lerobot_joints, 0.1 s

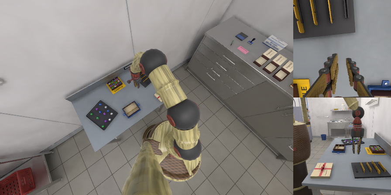R joints -42 38 32 78 1 33 77, 486 420 72, -2 0 -100, -58 -81 1, 20. Torso joints 414. Base. Camera 33 212 999, 35 8 -93, 24 -97 0
{"j1.pos": -42.4, "j2.pos": 37.7, "j3.pos": 32.0, "j4.pos": 78.1, "j5.pos": 0.9, "j6.pos": 32.7, "j7.pos": 77.3, "grip.pos": 15, "t1.pos": 414.0, "forward.pos": 0.0, "left.pos": 0.0, "turn_left.pos": 0.0}

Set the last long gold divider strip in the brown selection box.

{"j1.pos": -39.1, "j2.pos": 43.2, "j3.pos": 28.7, "j4.pos": 71.1, "j5.pos": 0.4, "j6.pos": 37.2, "j7.pos": 73.1, "grip.pos": 15, "t1.pos": 414.0, "forward.pos": 0.2, "left.pos": 0.0, "turn_left.pos": 0.0}
